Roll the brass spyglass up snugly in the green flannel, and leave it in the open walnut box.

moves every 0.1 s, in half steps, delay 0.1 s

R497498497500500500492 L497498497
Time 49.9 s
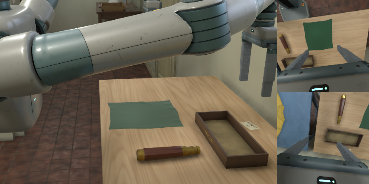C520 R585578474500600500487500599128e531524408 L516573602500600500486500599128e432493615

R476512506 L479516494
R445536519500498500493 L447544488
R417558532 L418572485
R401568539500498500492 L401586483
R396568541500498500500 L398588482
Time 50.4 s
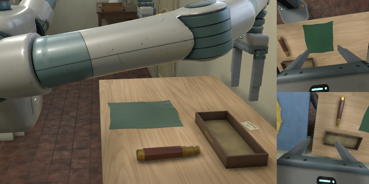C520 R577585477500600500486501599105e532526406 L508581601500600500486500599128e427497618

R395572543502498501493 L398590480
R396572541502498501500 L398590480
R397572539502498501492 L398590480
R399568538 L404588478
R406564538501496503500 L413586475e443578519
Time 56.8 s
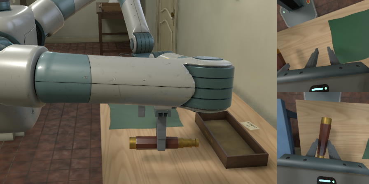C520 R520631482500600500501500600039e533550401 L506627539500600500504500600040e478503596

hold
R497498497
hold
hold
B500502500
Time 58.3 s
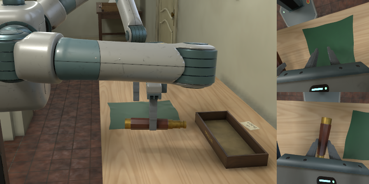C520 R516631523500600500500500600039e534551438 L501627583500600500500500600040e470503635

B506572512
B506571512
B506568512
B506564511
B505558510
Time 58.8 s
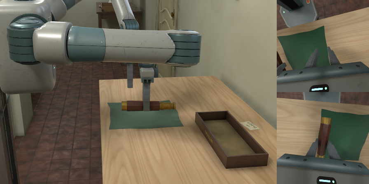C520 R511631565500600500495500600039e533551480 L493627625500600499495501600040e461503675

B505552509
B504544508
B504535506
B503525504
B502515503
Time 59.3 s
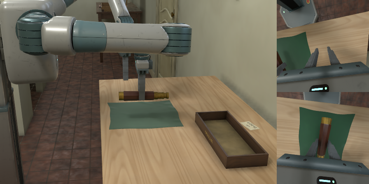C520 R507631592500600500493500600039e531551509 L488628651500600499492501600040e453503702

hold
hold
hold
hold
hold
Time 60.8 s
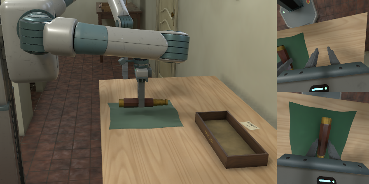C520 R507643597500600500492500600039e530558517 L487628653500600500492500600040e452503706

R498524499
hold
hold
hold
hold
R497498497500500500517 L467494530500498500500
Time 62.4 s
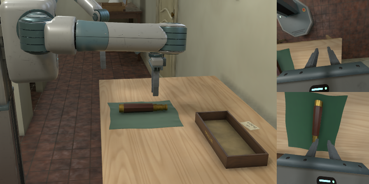C520 R524633610500600498491502600040e530553526 L455623686501600499483501599040e397514729

R548506538 L456490541e417546509
R543510538 L456492541501496503500e436506494
R532524545 L450490547502496501500e447442477
R518538552 L443488553502496501500e454404465
R508550557 L437486562502494501500e455396457
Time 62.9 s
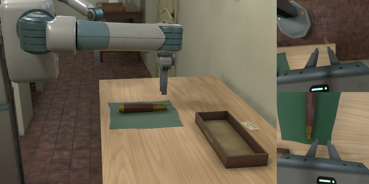C520 R533636619499600498491502600040e528554535 L446622695500600499481501598040e378520730

R504540545 L427488572502492501500
R501522526 L422490584502492501500
R499506508501500498500 L457508561502492501500e463488486
L514530520e504562527
L559546480e538624558
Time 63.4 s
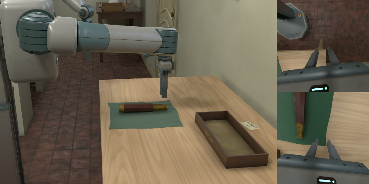C520 R534642626500600498491502600040e525559544 L434621709500600500476500597040e367501721

L580548460
L578540453
L560528455
L540516462
L525510469e493708506
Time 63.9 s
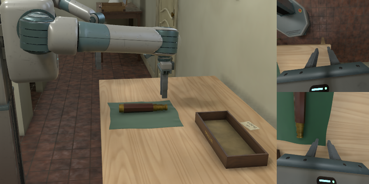C520 R534643627500600498491502600040e525559544 L448629702499600500476500597040e374531732

L522508472e504714491
L521508474e517682483
L522508472e531644482
L524508471500502500500
L530508450
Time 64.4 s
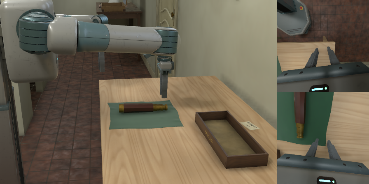C520 R534643626500600498491502600040e525559544 L454632696500600500475500597040e376569731

L542508420500504500500
L549506390498506499500e618596473
L551502374498508499500e632566476
L547498368498510499500e636534480
L543496367498510499500e640520477
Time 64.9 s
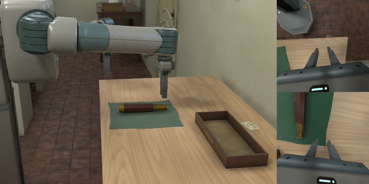C520 R534643626500600498491502600040e525559544 L463633678500600499479501598040e394588726

L541496366498510499500e644510472
L541496366498510499500e649498465
L542498364498510499500e650490462
L542498364498510499500e653478454
L540500365498508499500e649472448
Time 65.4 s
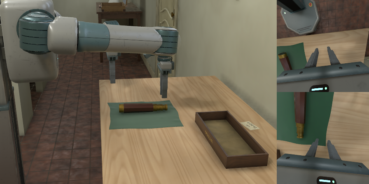C520 R534643626500600498491502600040e525559544 L472633651500600499486501599040e424591720

L540506365496508499500e644462440
L534526374498506499500e628462440
L526554388497506501500e600482440
L514560420
L507542454
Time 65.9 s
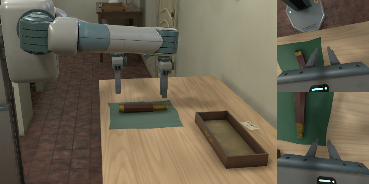C520 R534643626500600498491502600040e525559544 L480639626500600499491501600040e454584707

L501518481
hold
hold
hold
R498522499 L497520497
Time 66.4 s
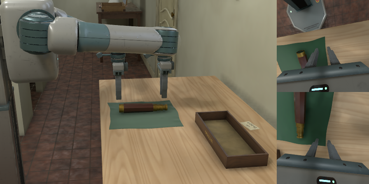C520 R534642626500600498491502600040e525559545 L480643622500600498492502600040e457586704

R496542500 L495542496
R496552500 L495552496501498498500
R498542499 L497544497
R498526493 L498526493
R498510489500498500490 L500510489500500500490
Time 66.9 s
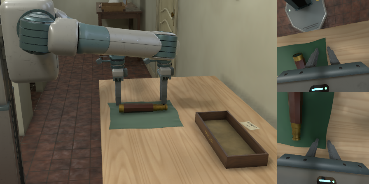C520 R534650627500600498491502600039e524563546 L480650622500600498491502600040e455591703

R499506485 L499508485
R499506485500500500490 L499508485500500500490
R500506483 L500506483
R500506483500500500490 L499508485500500500491
R501506481 L500508483
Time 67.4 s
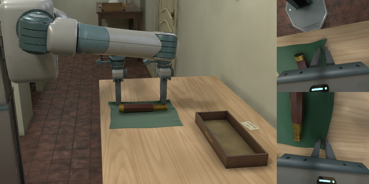C520 R534650625501600498491503600009e524564544 L480650619501600497491503600010e456592702

R500508483500500500495 L499508485500500500495
R501508486 L499508487500500500495
hold
hold
hold
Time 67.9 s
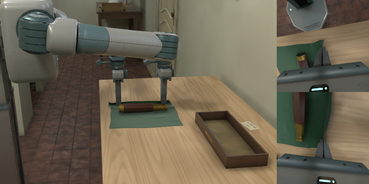C520 R534650623501600498491502600002e525563542 L480650618501600498491502600003e458592700

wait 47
R500480489514500501500 L499482491514500501500e544480470
R501452481529500503500 L499454485529500503500e593446437
R503426469542500503500 L501430470542500503500e637406401
R502416456545500505500 L501420458545500505500e648378377
R502422441547500505500 L500426444547500505500e644370350
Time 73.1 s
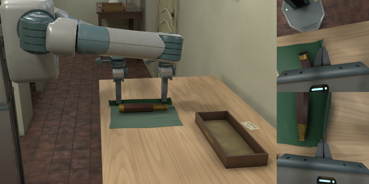C520 R535645621500600510491490599002e528562530 L481645616499600509491491599002e470586692

R502434428547500505500 L503436432547500505500e629370327
R504454413547500505500 L506452419547500505500e610380305
R505474403545500505500 L507472410547500505500e586396289
R507502406545500505500 L505498410546500503500e562414286
R505526414545500505500 L504522418546500503500e539432290
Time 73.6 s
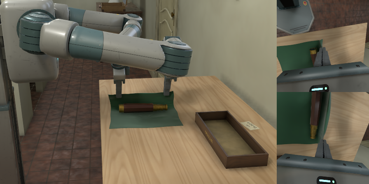C520 R536633606497591542492458590002e528564494 L482633602496591542492458590002e496561656

R503548437545498505500 L503542437544500502500e517454301
R501556458543500504500 L501552458542500503500e501488331
R502544479532500502500 L501540477529500503500
hold
hold
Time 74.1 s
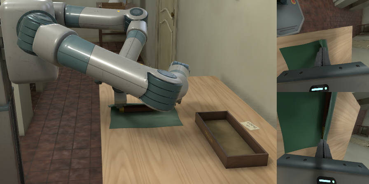C520 R537641593494574567493432573002e517578468 L483640589494573568493432573002e500553618

hold
R497500501500500500500
hold
hold
hold
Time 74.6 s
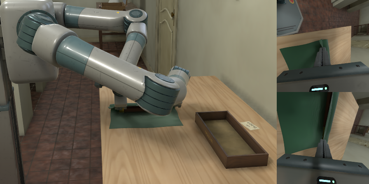C520 R537642593494572569493431572002e515580466 L483641588494572569494430572002e500553616

hold
hold
R496498505 L498500506
R496498505 L498502506
hold
hold
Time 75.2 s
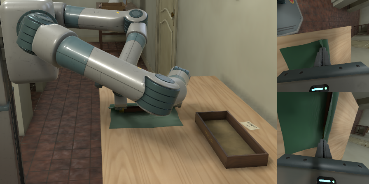C520 R537642593494572569493430572002e515580466 L483641589494572569494431572002e500553616

hold
R497498501500500500511 L497498501500500500511
hold
hold
hold
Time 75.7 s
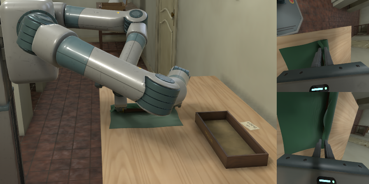C520 R537642593494572569493430572013e516580467 L483642589494572569494431572013e500554616

hold
hold
hold
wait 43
R497498501500500500507 L497500501500500500507
R498504493498500499500 L498504493
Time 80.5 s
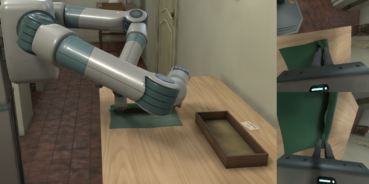C520 R537642593494572569493430572013e515580467 L483642589494572569494431572013e500553616

R498510482496500499500 L499510480496500499500
R501514464488500498500 L502514462488500498500
R503512448477500498500 L501512447477500498500
R505504444471500497500 L503506443471500497500
R502498451468500498505e516454504 L502498451469500497505
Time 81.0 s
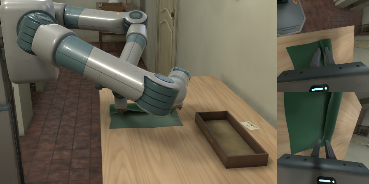C520 R537644588494575565493434575020e515579465 L483644584494575565493434575020e500555615

R501490460469500497500 L503492460469500497500
R501486464469500497500 L503488465469500497504
R501486464471500497500 L501488464469500497500
R501486464471500497505 L501486464471500497500
R500484466471500497500 L500486461471500497500
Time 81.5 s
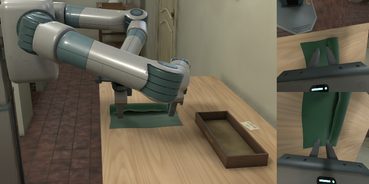C520 R538643579496588548492452587025e518570466 L484643575496588548492452587028e500553621

R500484466469500497504 L502486462471500497507
R501492460465500497500 L501492458467500498500
R502500449458500497505 L502502449458500497504
R503508443454500497500 L504510441455500495500
R504512439450500496500 L505512438451500494500
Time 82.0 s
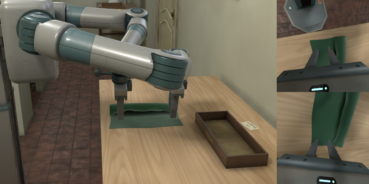C520 R539641571498596527491473596039e522563471 L485641566497596527491473596039e501553628

R504508452461500496500 L502508451461500496500
R500502472475500497500 L500504472
R498498489 L498500489
R497498497
hold
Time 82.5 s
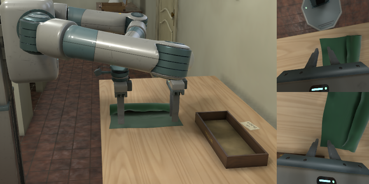C520 R540643562500600503491497600039e525559478 L486643557500600503491497600039e500558636

hold
R496522509 L496522509
R496544516 L497542514
R496554516 L497552514e496530511
R498544512 L499544508
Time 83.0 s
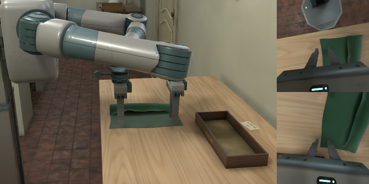C520 R539646563500600503491497600039e525560479 L485646558500600503491497600039e499561637

R497524507 L499526508
R496510509500500500490 L496512509500500500490
R496510511 L497512514
R495510518502500501482 L497512518500500500490
R495510518 L496512522
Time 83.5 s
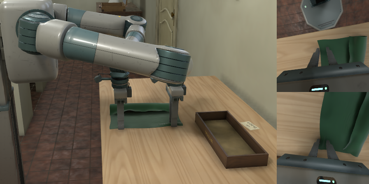C520 R539650564500600502491498600029e525563482 L485650559500600502491498600030e499563638

R496510516500500500491 L496512520500500500490
R496510516 L496512520
R495510513500500500495 L498512516502500501495
L497512514502500501500
hold
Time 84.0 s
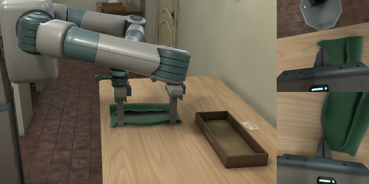C520 R539650567500600503491497600003e526564484 L485650562500600502491498600002e499563641

hold
hold
hold
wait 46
R497478507491500501500e510478525 L498478512489500500500
R497444514483500500500 L497444518479500498500
